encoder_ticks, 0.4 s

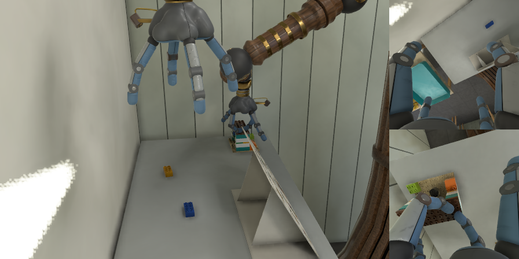R joints -3 66 119 113 125 76 41, 307 -615 97, 0 -1 -100, 95 30 0, 9, tips 0 -14 159, 143 0 160, 0 14 159, -146 0 157. L joints 32 98 -83 82 97 -98 141, 772 155 551, 0 0 -100, 0 -100 0, 195, tips 0 110 179, 110 0 179, 0 -110 179, -110 0 179. Torso joints 485. Camera 964 912 769, -25 -90 -37, -96 28 -5
2019,2799,3401,3339,3468,2907,2514,9,0,-14,159,143,0,160,0,14,159,-146,0,157,2414,3166,1107,2977,3153,930,3647,195,0,110,179,110,0,179,0,-110,179,-110,0,179,485

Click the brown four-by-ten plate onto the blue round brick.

2018,2808,3397,3351,3461,2915,2508,13,0,-16,162,143,0,160,0,16,163,-142,0,161,2414,3167,1107,2977,3153,929,3647,195,0,110,179,110,0,179,0,-110,179,-110,0,179,484
